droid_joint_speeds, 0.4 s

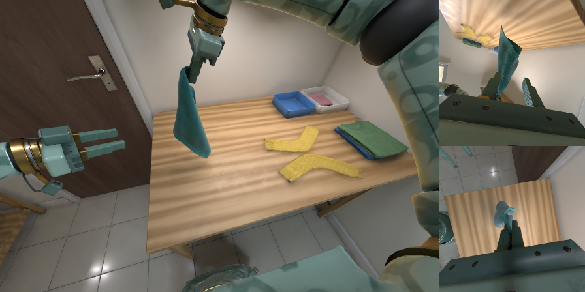R joints 122 24 -92 79 -97 91 -63, 588 -48 332, 20 36 -91, 98 0 21, 3. L joints 86 77 -82 125 128 -24 -36, 493 174 240, 45 -83 -34, 88 47 0, 46. Torso joints 257. Base. Head -14 49. Camera 176 -19 509, 64 -16 -75, -25 -97 0

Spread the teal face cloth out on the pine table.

[0.00, 0.00, 0.00, 0.00, 0.00, 0.00, 0.00, 1.00, 0.00, 0.00, 0.00, 0.00, 0.00, 0.00, 0.00, 0.58, 0.000, 0.000, 0.000, 0.000, 0.00, 0.00]
